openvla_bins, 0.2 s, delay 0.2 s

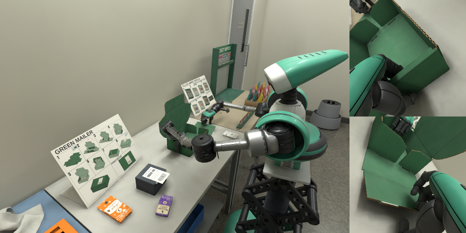R 240 76 1566, -29 93 22, -75 -8 -66, 29, tips 16 16 107, 16 78 107, 6 43 74, -10 40 66, -21 39 60. L 26 214 1259, -3 93 37, -61 27 -75, 5, tips 15 -38 123, 21 -58 125, 4 -57 124, -13 -56 122, -28 -57 110. Base. Camera 758, -1 -90 -43

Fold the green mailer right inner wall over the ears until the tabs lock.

118 132 112 127 128 128 78 128 128 128 128 128 128 128 128 128 128 128 128 128 128 128 128 128 128 128 128 128 1 128 128 128 128 128 128 128 128 128 128 128 128 128 128 128 128 128 128
